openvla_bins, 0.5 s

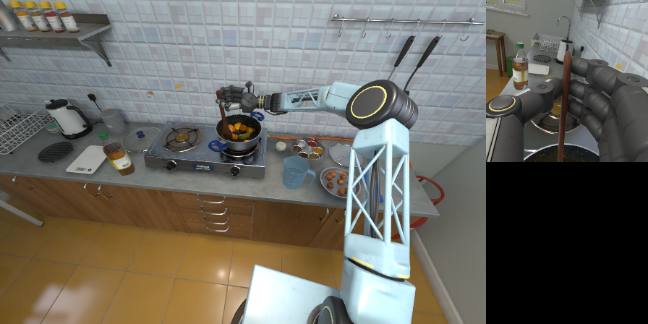R -104 -302 909, -98 -12 15, 18 -80 57, 1, tips 0 -15 175, 30 9 178, 0 9 177, -30 9 177. Base. Head 16 48. Camera 846, 0 -67 -74

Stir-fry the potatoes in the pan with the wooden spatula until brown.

175 106 152 143 137 133 0 128 128 128 128 128 128 128 128 128 128 129 129 128 128 128 128 128
